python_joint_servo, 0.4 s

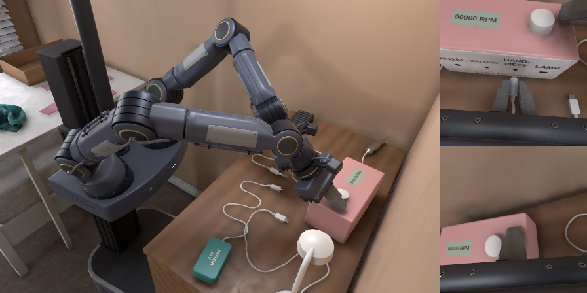R joints -13 52 10 54 139 -40 51, 752 -54 107, 67 14 -73, -18 -92 -34, 0. L joints -5 45 24 81 109 -36 49, 665 38 54, 65 -15 -75, -22 -97 0, 13. Torso joints 498. Base. Camera 728 -623 675, -36 69 -63, 88 47 1
right.servo_j([-0.219, 0.916, 0.182, 0.943, 2.419, -0.705, 0.882])
right.gripper.move(0.000)
left.servo_j([-0.081, 0.793, 0.425, 1.420, 1.910, -0.633, 0.859])
left.gripper.move(0.013)
torso.move(0.498)
base.move(0.000, 0.000, 0.000)

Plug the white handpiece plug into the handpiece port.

right.servo_j([-0.210, 0.941, 0.184, 0.934, 2.425, -0.715, 0.872])
left.servo_j([-0.078, 0.812, 0.429, 1.395, 1.909, -0.625, 0.842])
left.gripper.move(0.000)
torso.move(0.497)
